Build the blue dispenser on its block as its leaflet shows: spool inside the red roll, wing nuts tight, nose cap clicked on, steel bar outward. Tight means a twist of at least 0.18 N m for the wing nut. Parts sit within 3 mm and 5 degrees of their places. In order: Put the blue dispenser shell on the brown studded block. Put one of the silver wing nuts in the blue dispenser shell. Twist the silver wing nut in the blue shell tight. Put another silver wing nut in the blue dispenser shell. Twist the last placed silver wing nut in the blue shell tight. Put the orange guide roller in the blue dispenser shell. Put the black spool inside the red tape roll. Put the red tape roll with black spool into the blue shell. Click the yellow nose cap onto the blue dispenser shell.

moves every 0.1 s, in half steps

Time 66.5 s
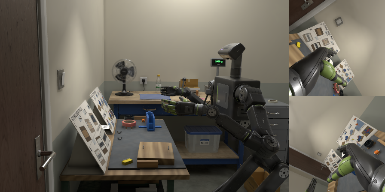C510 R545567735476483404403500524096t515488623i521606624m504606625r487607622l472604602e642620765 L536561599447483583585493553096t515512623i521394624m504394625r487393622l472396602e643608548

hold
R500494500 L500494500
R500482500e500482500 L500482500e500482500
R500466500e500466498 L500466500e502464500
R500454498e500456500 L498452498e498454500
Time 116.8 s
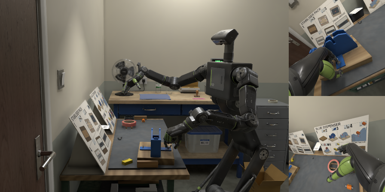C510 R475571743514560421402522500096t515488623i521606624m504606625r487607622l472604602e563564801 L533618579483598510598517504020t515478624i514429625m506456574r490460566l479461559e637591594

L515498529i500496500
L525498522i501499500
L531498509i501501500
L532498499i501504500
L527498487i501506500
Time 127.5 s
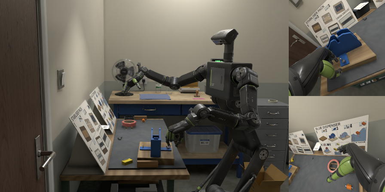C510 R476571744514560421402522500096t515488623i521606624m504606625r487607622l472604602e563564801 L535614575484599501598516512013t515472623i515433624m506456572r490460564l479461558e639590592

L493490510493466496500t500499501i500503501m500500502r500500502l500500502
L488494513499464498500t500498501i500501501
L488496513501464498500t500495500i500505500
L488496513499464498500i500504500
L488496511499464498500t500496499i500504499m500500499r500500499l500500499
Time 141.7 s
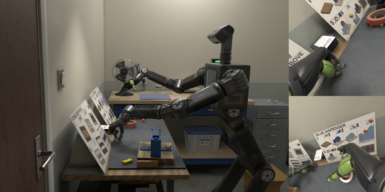C510 R468571719494560420405522524096t515488623i521606624m504606625r487607622l472604602e566564753 L458628639503598519584508446007t515469624i516437626m507456574r490460566l479461560e545572585

hold
Lt500495500i501507500
Lt500495500i501507500
Lt500495500i501507499
Lt500495500
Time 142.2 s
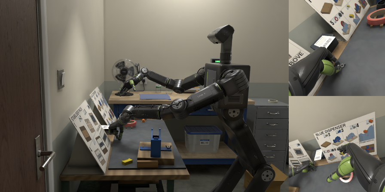C510 R468571719494560420405522524096t515488623i521606624m504606625r487607622l472604602e566564752 L458628639503598519584508446000t515462625i516446626m507456574r490460566l479461560e545572585

Lt500498499
L504496498t501494498i501507498m500500498r500500498l500500498
Lm500500497r500500497
Lt501493498i501508498m500500497l500500497
Lm500500497r500500497
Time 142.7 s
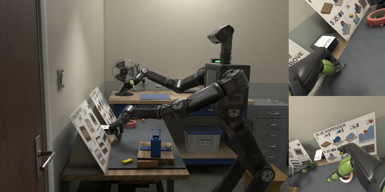C510 R468571719494560420405522524096t515488623i521606624m504606625r487607622l472604602e566564752 L458628639503598519584508446000t515462625i516448626m507456571r490460563l479461557e545572585

L506482494500502502500m500500497r500500497l501500498
L510458486500506500500i501506498m500500497l501499498e495488464
L519450471500516500500
L531462453502528500500m500500498r500499498l500499498
L538478441502534500500
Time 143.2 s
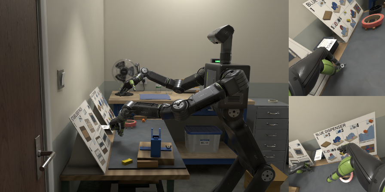C510 R468571719494560420405522524096t515488623i521606624m504606625r487607622l472604602e566564753 L462620634504598519577509436000t515463625i517449625m507456568r490460560l479460555e545571574

L538482437502536500500
L540482439500538498500
L540480439500538498500
L538478439502536500500
L538478439502536500500i501504499r500499500
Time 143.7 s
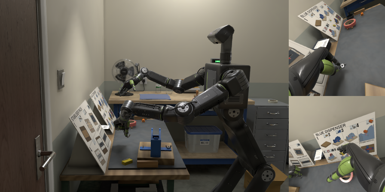C510 R468571719494560420405522524096t515488623i521606624m504606625r487607622l472604602e566564753 L472615617510598516551509414000t515463625i517449625m507456567r490459559l479459554e548572562

L538480439500536498500
L538478439500536498500
L538478439502536500500
L538480439502536500500
L538484437500538498500
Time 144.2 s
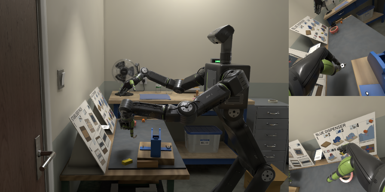C510 R468571719494560420405522524096t515488623i521606624m504606625r487607622l472604602e566564753 L482610601514598512520509402000t515462625i517448626m507456567r490459559l479459554e549569554

L538488439500536498500
L538494439500536500500
L540504439500536500500
L536508447500530498500
L525506463500522498500
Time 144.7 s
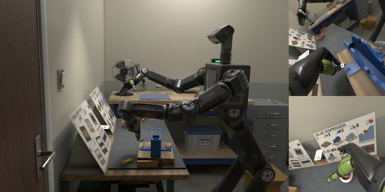C510 R468571719494560420405522524096t515488623i521606624m504606625r487607622l472604602e566564753 L491610585518598506487509401000t515462625i517448626m507456567r490459559l479459554e550566550

L515502478500514500500
L508500490500508500500
L506500494
hold
hold
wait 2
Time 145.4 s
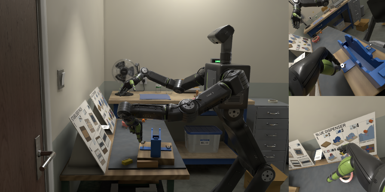C510 R468571719494560420405522524096t515488623i521606624m504606625r487607622l472604602e566564753 L493611581519598505480509402000t515462625i517448626m507456567r490459559l479459554e549565549

hold
L502498500
hold
Lt501492497
hold
hold
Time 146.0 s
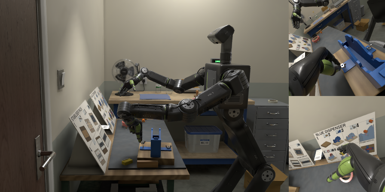C510 R468571719494560420405522524096t515488623i521606624m504606625r487607622l472604602e566564753 L493611582519598505480509402000t515462624i517448626m507456567r490459559l479459554e549565550

L506504504500500502500e502498496
L510510510500500504500
L508508506
hold
hold
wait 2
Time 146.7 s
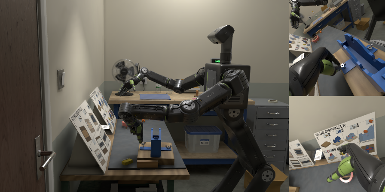C510 R468571719494560420405522524096t515488623i521606624m504606625r487607622l472604602e566564753 L494613583517598505480508402000t515462624i517448626m507456567r490459559l479459554e550566548

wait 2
L504498498502500502500
L506500494504500502500
L504504494504500502500
L502506498
L502506500
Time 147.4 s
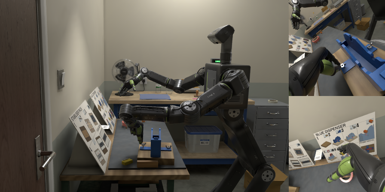C510 R468571719494560420405522524096t515488623i521606624m504606625r487607622l472604602e566564753 L494614583516599507480510403000t515462624i517448626m507456567r490459559l479459554e551567548

L504506500
L504508498
L502506498
L502506498
L502506498
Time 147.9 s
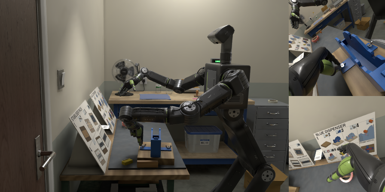C510 R468571719494560420405522524096t515488623i521606624m504606625r487607622l472604602e566564752 L494616583516599507480510403000t515462624i517448626m507456567r490459559l479459554e551568548

L504506498
L502498498
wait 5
Lt501494498
L504498498t501497499i500503499
Lt500501500i500499500
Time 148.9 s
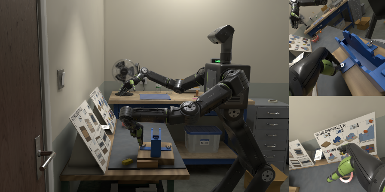C510 R468571719494560420405522524096t515488623i521606624m504606625r487607622l472604602e566564752 L494617583516599507480510403000t516462624i517447626m507456567r490459559l479459554e551568548

Lt500503500i500497500
Lt500504500i500495500
Lt500513500i498483499m500500503r500500502l500500502
Lt500517500i498475498m500500505r500500503l500500503
Lt499512500i498480497m500500506r499500503
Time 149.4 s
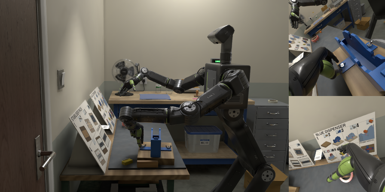C510 R468571719494560420405522524096t515488623i521606624m504606625r487607622l472604602e566564752 L494617583516599507480510403018t515476624i515430625m507456570r490459562l478459556e551568548

Li499492499m500500502r499500503
Li500501501m500500503l500500502
Lr500500502
L502498498502500500500r500500502
L500500496502502498500i500501500l500501501
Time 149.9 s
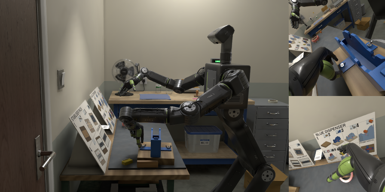C510 R468571719494560420405522524096t515488623i521606624m504606625r487607622l472604602e566564753 L494617583516598508480511403022t515479624i515427626m507456574r490459565l478459558e551568548

L498500492504504498500r500501501
L498500490504504498500
L498502488504506498500r500501501l501501501
L498502488504506496500
L496502486504506496500
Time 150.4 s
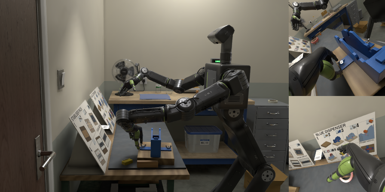C510 R468571719494560420405522524096t515488623i521606624m504606625r487607622l472604602e566564753 L492618580520597511475515404022t515479624i515428625m507456574r490460566l479461560e547565554

L498502488504506496500
L510500494504504498500
L522498501
L532498495
L532496489
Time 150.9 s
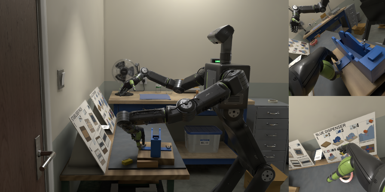C510 R468571719494560420405522524096t515488623i521606624m504606625r487607622l472604602e566564753 L496618579521597512473517405022t514479624i515428625m507456574r490460566l479461560e548566553

L529498483500500500500
L519498479
L507498474
L497498472
L489498474
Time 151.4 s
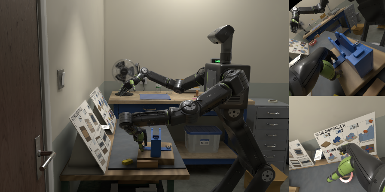C510 R468571719494560420405522524096t515488623i521606624m504606625r487607622l472604602e566564752 L498618573521597512473517405024t514479624i515424626m507456574r490460566l479461560e551567548

L483500481i500506499
L480498489
L488496498i500506499
Li500504500
hold
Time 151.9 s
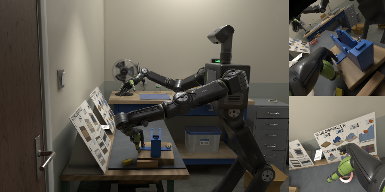C510 R467571719494560420405522524096t515488623i521606624m504606625r487607622l472604602e566564752 L494618571521597512473518405021t514479624i516431625m507456574r490460566l479461560e543559558

L504496500
Li499499500
Li499498500
Li499497500
Li499496500
L504496498
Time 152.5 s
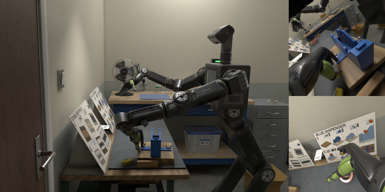C510 R468571719494560420405522524096t515488623i521606624m504606625r487607622l472604602e566564752 L494618571521597512473517405021t515479624i515430625m507456574r490460566l479461560e543558559

L504496496i499495500e493484516
Le496488514
Li500497501
hold
hold
hold
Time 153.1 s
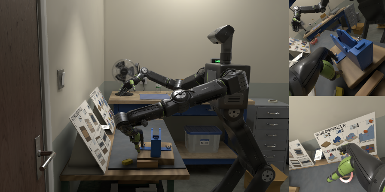C510 R468571719494560420405522524096t515488623i521606624m504606625r487607622l472604602e566564753 L493618570521597512473517405022t515479624i515428626m507456574r490460566l479461560e542556561

L508500500500492500500e523532459
L512500500498484498500e546552427
L516498497498482500500
L516498499500478498500i499498500
L514498498500472498500i500501499
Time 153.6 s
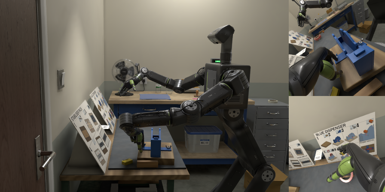C510 R468571719494560420405522524096t515488623i521606624m504606625r487607622l472604602e566564753 L496618570520597514489516402023t514479624i515426626m507456574r490460566l479461560e552566546

L512498500500474498500
L508498500502484500500i500502500
L504498498502496500500
hold
hold
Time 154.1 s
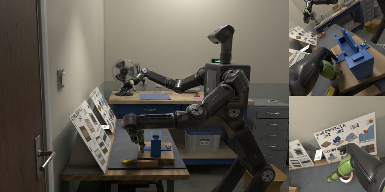C510 R468571719494560420405522524096t515488623i521606624m504606625r487607622l472604602e566564752 L497618571520597516498517401022t514479624i515428626m507456574r490460566l479461560e557570541

L490500504
L480500511
L479498519
L489498526
L501498528i499497500
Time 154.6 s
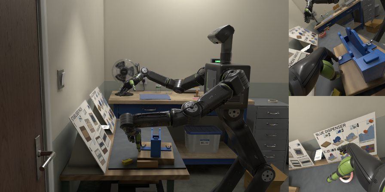C510 R467571719494560420405522524096t515488623i521606624m504606625r487607622l472604602e566564752 L493618575520597516498517401020t514479624i515431625m507456574r490460566l479461560e552568546

L513500528
L521498521
L530498513i500495500
L532498499
L532498489
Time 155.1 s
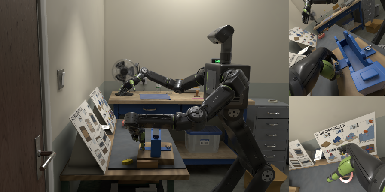C510 R468571719494560420405522524096t515488623i521606624m504606625r487607622l472604602e566564753 L498619578519597516498517401023t514479624i514425625m507456574r490460566l479461560e558573542

L525498479
L515500470
L503500470i501503500
L493500470i501505500
L483498477i501506500
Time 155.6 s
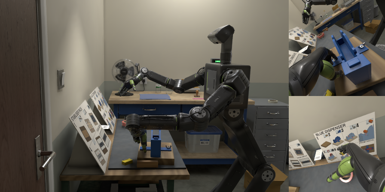C510 R468571719494560420405522524096t515488623i521606624m504606625r487607622l472604602e566564753 L499619572520597517498517402025t514479624i515423626m507456574r490460566l479461560e560573539

L476498485i500508499
L472498497i500507499
L474498509i499505499
L479498521i499502500
L489498526
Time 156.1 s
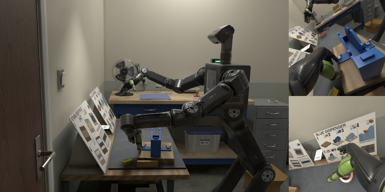C510 R467571718494560420405522524096t515488623i521606624m504606625r487607622l472604602e566564752 L493619573520597517498517402019t514479624i516433624m507456574r490460566l479461560e553568546

L501498528i499498501
L513498528i499495501
L523498521i499494501
L530498513i499493501
L532498499i499493501
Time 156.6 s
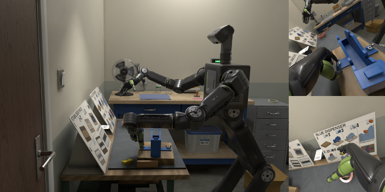C510 R467571719494560420405522524096t515488623i521606624m504606625r487607622l472604602e566564753 L497619579519597516498517401021t515479624i514429625m507456574r490460566l479461560e557573544

L532500489
L525500479i500498500
L515498472
L503498468i501503499
L493500470i501505499
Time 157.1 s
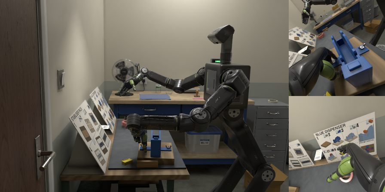C510 R468571719494560420405522524096t515488623i521606624m504606625r487607622l472604602e566564753 L500619573520597516498517401025t514479624i514421626m507456574r490460566l479461560e561574539

L483498477i502508499
L476498485i501509499
L470496497i500509499
L472498509i499506500
L479498519i499502500
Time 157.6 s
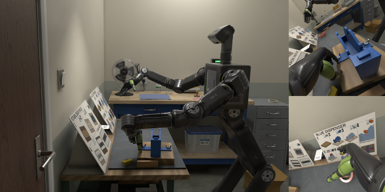C510 R467571718494560420405522524096t515488623i521606624m504606625r487607622l472604602e566564752 L493619572520597517498517402019t514479624i516433625m507456574r490460566l479461560e554569545

L491498526
L503498530i499496500
L513498528i499495501
L523498519i499493501e521514481
L530500511i499492501
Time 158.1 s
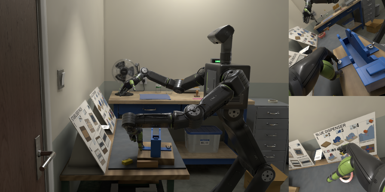C510 R468571719494560420405522524096t515488623i521606624m504606625r487607622l472604602e566564753 L495619578519597516498517401020t515479624i515432625m507456574r490460566l479461560e555571545

L532500499i499493501
L532500489i500495501
L525498477
L515498470
L503498470i501503500
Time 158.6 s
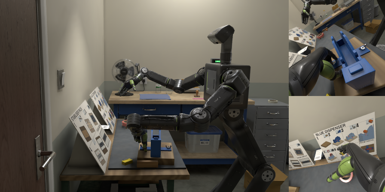C510 R468571719494560420405522524096t515488623i521606624m504606625r487607622l472604602e566564753 L501619575519597516498517401025t515479624i514422626m507456574r490460566l479461560e561574539

L493500470i501505499
L483498477i501507499
L478498487i501508499
L484498496i500507499
L492498498i500505499
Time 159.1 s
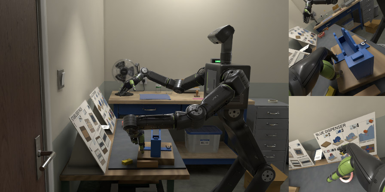C510 R468571719494560420405522524096t515488623i521606624m504606625r487607622l472604602e566564752 L497619571520597516498517401021t514479624i516429625m507456574r490460566l479461560e557570542

Li499503500
hold
Li499500500
L492498504i499499500
L482498509i499498500
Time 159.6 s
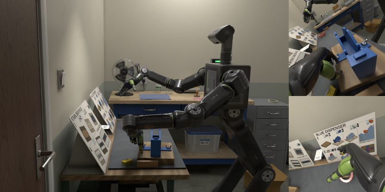C510 R468571718494560420405522524096t515488623i521606624m504606625r487607622l472604602e566564752 L495619571519597516498517401020t515479624i516432625m507456574r490460566l479461560e555570543

L481498519i499497500
L489498528i499496501
L503498530i499495501
L515498526i499494501
L523498519
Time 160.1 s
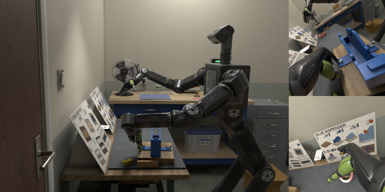C510 R467571719494560420405522524096t515488623i521606624m504606625r487607622l472604602e566564752 L494619578519597516498517401021t515479624i515430625m507456574r490460566l479461560e554570546

L530498511i499495500
L532498499
L530500489i500497500
L523500477i501500500
L513498472i501502500
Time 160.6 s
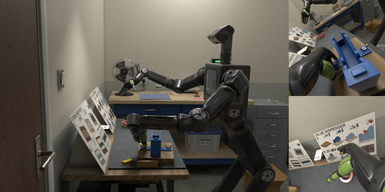C510 R468571719494560420405522524096t515488623i521606624m504606625r487607622l472604602e566564753 L500619576519597516498517401025t515479624i514423626m507456574r490460566l479461560e561574540

L507498480i501504500
Li501506500
Li501507500
Li502508499
Li501508499
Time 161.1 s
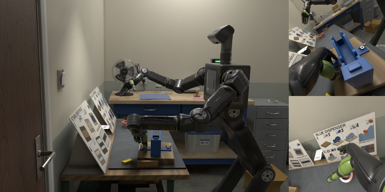C510 R468571719494560420405522524096t515488623i521606624m504606625r487607622l472604602e566564752 L500619575520597516498517401023t514479624i515425626m507456574r490460566l479461560e561574539

Li501507499
L502498494i501506499
L500498488i501506499
L500498486i500506499
L498498488500500502500
